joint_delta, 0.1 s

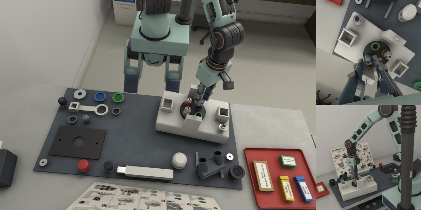R joints -19 18 15 116 -6 47 -5, 389 220 148, 0 0 -100, 66 -75 0, 31. Torso joints 356. Base. Camera 862 56 767, -56 -1 -83, -9 99 5

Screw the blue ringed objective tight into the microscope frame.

R548505556500477503236500
